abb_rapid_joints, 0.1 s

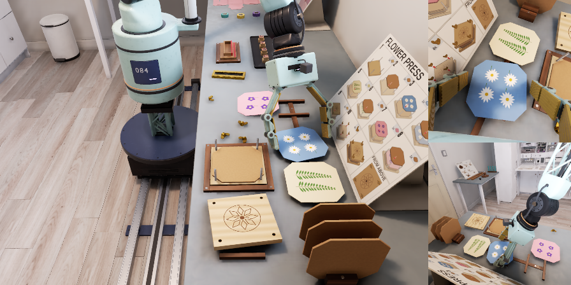R joints -45 45 109 -102 15 127, 728 576 30, 52 15 -84, 29 -96 0, 152. Torso joints 22. Base. Camera 1473 364 674, -75 -4 -65, -2 100 -4
MoveAbsJ [-45.1,45.1,108.7,-102.3,15.3,127.2], vmax, fine, tool0;
g_MoveTo 152.0;
Set_torso [22.3];
Set_base [0.0,0.0,0.0];

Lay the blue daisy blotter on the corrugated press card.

MoveAbsJ [-45.1,45.1,108.7,-101.9,15.4,127.1], vmax, fine, tool0;
Set_base [0.1,0.0,0.0];
